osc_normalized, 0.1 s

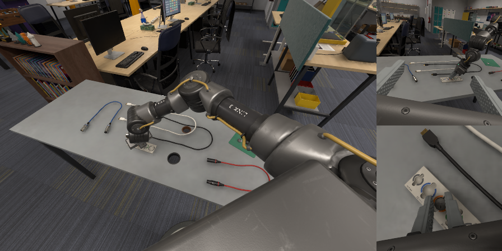R 612 34 31, 49 12 -86, 23 -97 0, 19. L 480 460 321, 52 -85 -7, -85 -51 -13, 110. Base. Head -24 49. Camera 122 -31 644, 60 -27 -75, -41 -91 0

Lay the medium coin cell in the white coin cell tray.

[0.001, 0.001, -0.007, 0.000, 0.000, 0.000, 0.70, 0.000, 0.000, 0.000, 0.000, 0.000, 0.000, -1.00, 0.000, 0.000, 0.000, 0.000, 0.000]
